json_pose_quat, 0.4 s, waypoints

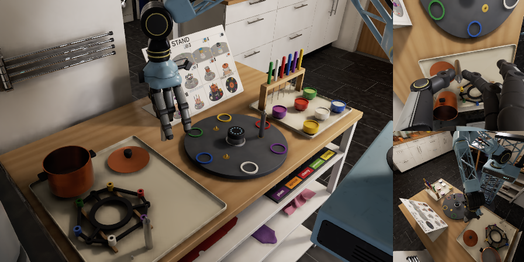R 716 65 186, -4 2 -100, -95 30 4, 11, tips 0 -19 175, 30 94 176, 0 16 177, -30 102 174. Camera 71 637 727, 55 -61 -57, -74 -67 0
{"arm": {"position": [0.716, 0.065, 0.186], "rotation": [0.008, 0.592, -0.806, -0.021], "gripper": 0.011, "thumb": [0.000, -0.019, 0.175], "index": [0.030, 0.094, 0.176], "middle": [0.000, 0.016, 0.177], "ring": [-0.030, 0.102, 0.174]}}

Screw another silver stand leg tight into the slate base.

{"arm": {"position": [0.716, -0.081, 0.178], "rotation": [0.008, 0.664, -0.748, -0.018], "gripper": 0.000, "thumb": [0.000, 0.001, 0.166], "index": [0.030, 0.094, 0.177], "middle": [0.000, -0.014, 0.162], "ring": [-0.030, 0.108, 0.170]}}
